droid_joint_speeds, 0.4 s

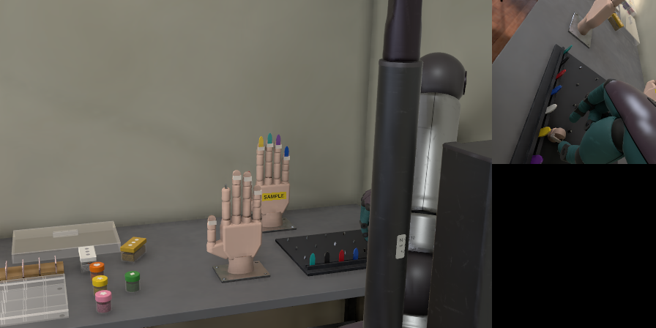R joints 43 31 1 92 36 73 -131, 452 -212 57, 8 -3 -100, 31 95 0, 16, tips 15 25 124, 15 68 125, 6 43 74, -10 41 65, -22 39 59. Torso joints 538. Camera -708 657 616, 88 -40 -27, -42 -91 1

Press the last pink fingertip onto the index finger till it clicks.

[-0.01, -0.01, 0.00, 0.01, 0.00, -0.01, 0.00, 0.84, 0.000, 0.000, 0.000, 0.000, 0.000, 0.000, 0.000, 0.000, 0.000, 0.000, 0.000, 0.000, 0.000, 0.000, 0.000, 0.000]
